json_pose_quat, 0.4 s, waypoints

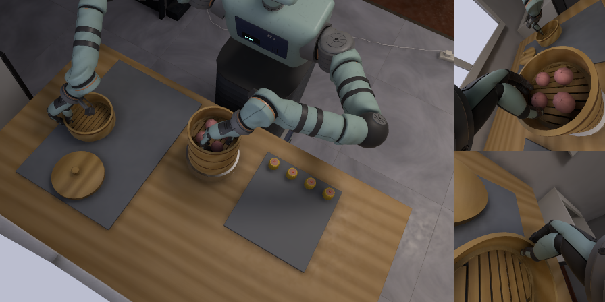R 686 -385 840, 0 0 -100, 71 -71 0, 0, tips 13 33 104, 18 43 106, 3 44 104. L 559 78 969, 0 -1 -100, -65 76 -1, 40, tips 12 -13 105, 18 -66 106, 3 -66 105. Base. Camera 1006 289 1916, -41 -17 -89, -50 86 7
{"right": {"position": [0.686, -0.385, 0.840], "rotation": [0.000, -0.924, -0.382, -0.001], "gripper": 0.000, "thumb": [0.013, 0.033, 0.104], "index": [0.018, 0.043, 0.106], "middle": [0.003, 0.044, 0.104]}, "left": {"position": [0.559, 0.078, 0.969], "rotation": [0.001, 0.349, -0.937, 0.004], "gripper": 0.040, "thumb": [0.012, -0.013, 0.105], "index": [0.018, -0.066, 0.106], "middle": [0.003, -0.066, 0.105]}, "base": [0.000, 0.000, 0.000]}

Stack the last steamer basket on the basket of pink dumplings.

{"right": {"position": [0.685, -0.386, 0.840], "rotation": [0.001, -0.924, -0.382, -0.001], "thumb": [0.019, 0.073, 0.077], "index": [0.014, 0.014, 0.088], "middle": [0.004, 0.033, 0.098]}, "left": {"position": [0.546, 0.121, 1.015], "rotation": [0.002, 0.373, -0.928, 0.003], "thumb": [0.012, -0.012, 0.105], "index": [0.018, -0.067, 0.106]}}
